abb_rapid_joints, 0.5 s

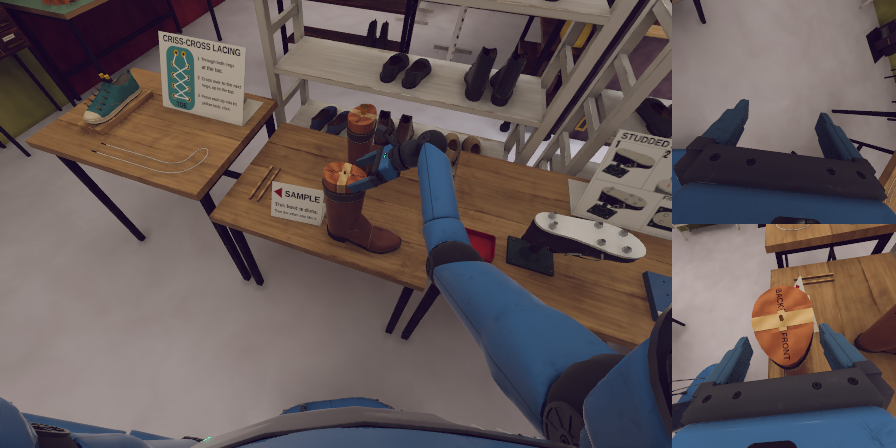R joints 8 41 59 49 -86 106, 720 -133 323, 28 72 -64, 93 -36 0, 94. L joints 74 -3 120 0 -82 -142, 200 646 268, 15 55 -82, 90 27 35, 94. Torso joints 738. Base. Head -6 54. Camera 103 -7 954, 58 -6 -81, -10 -100 0
T_ROB_R: MoveAbsJ [7.6,40.6,58.7,48.5,-85.9,105.7], vmax, fine, tool0;
T_ROB_R: g_MoveTo 94.0;
T_ROB_L: MoveAbsJ [74.4,-2.8,120.2,-0.2,-82.3,-142.3], vmax, fine, tool0;
T_ROB_L: g_MoveTo 94.0;
Set_torso [738.1];
Set_base [0.0,0.0,0.0];
Set_head [-5.7,54.4];

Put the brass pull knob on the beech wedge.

T_ROB_R: MoveAbsJ [7.2,45.6,61.9,35.6,-97.6,90.7], vmax, fine, tool0;
T_ROB_L: MoveAbsJ [74.4,-2.8,120.3,-0.2,-82.3,-142.4], vmax, fine, tool0;
Set_base [0.0,-0.1,0.0];
